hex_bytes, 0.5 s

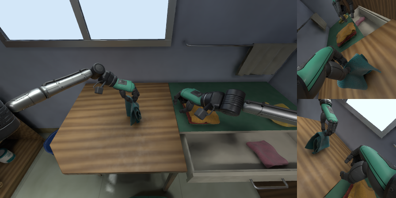R 136 403 360, -23 95 22, -49 -31 81, 16, tips 15 25 124, 15 68 125, 7 44 74, -10 40 66, -21 39 60. L -88 448 440, 15 99 1, -98 15 -10, 2, tips 15 -42 122, 16 -60 126, 3 -59 125, -13 -53 122, -28 -54 109. Base. Head 0 41. Camera 1374, 0 70 71, 100 0 0

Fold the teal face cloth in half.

800800800800800800D468008008008008008008008008008008008008008008008A4A468808F47FD847FFF800800800800800800800800800800800800800800800800800800800800
